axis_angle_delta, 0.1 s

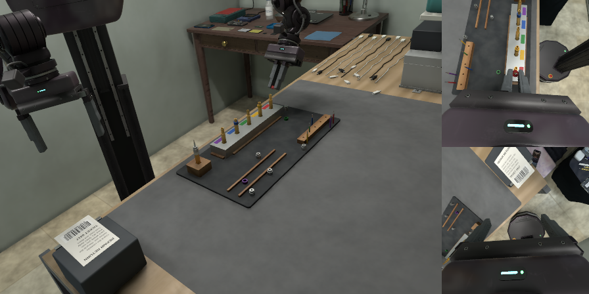R 460 -52 221, 16 7 -99, -16 -98 -10, 110. L 219 509 103, 32 -54 -78, -86 -50 0, 11. Base. Camera 1133 91 539, -82 20 -54, 31 94 -13

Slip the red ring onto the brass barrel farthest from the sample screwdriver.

right position: 0.0 -0.1 0.0
left position: -0.1 0.0 -0.3; rotation: -0.98 -0.19 0.06 0.8; gripper: 0.0
base: 0.0 0.0 0.0
